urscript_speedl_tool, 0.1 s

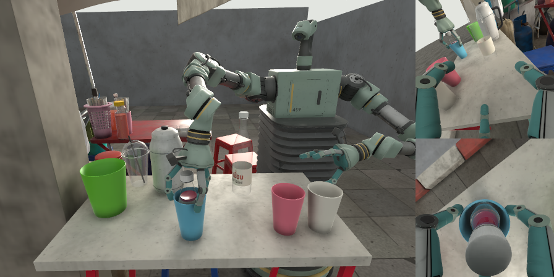R -53 349 537, -16 97 -20, -41 12 90, 84, tips 0 -52 147, 42 25 147, -42 25 147. L 356 361 742, -96 26 -8, -11 -10 99, 119, tips 0 68 146, 59 -33 147, -58 -34 147. Camera 459, -1 32 95, 100 2 0

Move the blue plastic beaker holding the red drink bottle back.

speedl(in_tool([0.000, 0.000, 0.000, 0.00, 0.00, 0.00]), a=5) # right
rq_move(90) # right
set_thumb([0.000, 0.000, 0.000]) # right
set_index([-0.014, -0.006, 0.001]) # right
set_middle([0.000, 0.000, 0.000]) # right
speedl(in_tool([0.000, 0.000, 0.000, 0.00, 0.00, 0.00]), a=5) # left
rq_move(39) # left
set_thumb([0.000, 0.000, 0.000]) # left
set_index([0.000, 0.000, 0.000]) # left
set_middle([0.000, 0.000, 0.000]) # left
